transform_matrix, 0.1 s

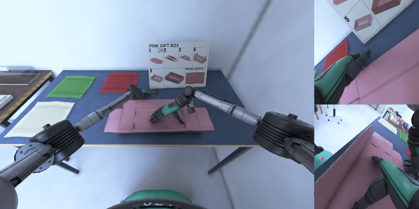R 489 -66 1, -14 -4 -99, -1 100 -4, 96, tips 24 -29 115, 26 140 102, 6 149 106, -18 142 100, -37 122 88. L 637 93 1, 0 1 -100, -100 -1 0, 0, tips 64 -96 79, 23 -80 105, 5 -85 112, -13 -78 105, -32 -69 91. Base. Head 0 44. Camera 111 0 575, 67 0 -74, 0 -100 0
right matrix: -0.990 -0.009 -0.140 0.489 -0.004 0.999 -0.038 -0.066 0.140 -0.037 -0.989 0.001; gripper: 0.096; thumb: 0.024 -0.029 0.115; index: 0.026 0.140 0.102; middle: 0.006 0.149 0.106; ring: -0.018 0.142 0.100; little: -0.037 0.122 0.088
left matrix: 0.010 -1.000 -0.002 0.637 -1.000 -0.010 0.010 0.093 -0.010 0.002 -1.000 0.001; gripper: 0.000; thumb: 0.064 -0.096 0.079; index: 0.023 -0.080 0.105; middle: 0.005 -0.085 0.112; ring: -0.013 -0.078 0.105; little: -0.032 -0.069 0.091
base: 0.000 0.000 0.000
head: 0.000 0.769

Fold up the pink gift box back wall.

right matrix: -0.990 -0.011 -0.143 0.488 -0.005 0.999 -0.041 -0.066 0.143 -0.040 -0.989 -0.002; thumb: 0.019 -0.031 0.114; middle: 0.005 0.144 0.111; ring: -0.018 0.141 0.101; little: -0.037 0.121 0.088
left matrix: 0.009 -1.000 -0.007 0.635 -1.000 -0.009 0.008 0.092 -0.008 0.007 -1.000 0.009; thumb: 0.065 -0.096 0.079; index: 0.023 -0.081 0.105; middle: 0.005 -0.081 0.111; ring: -0.014 -0.079 0.106
head: 0.003 0.767
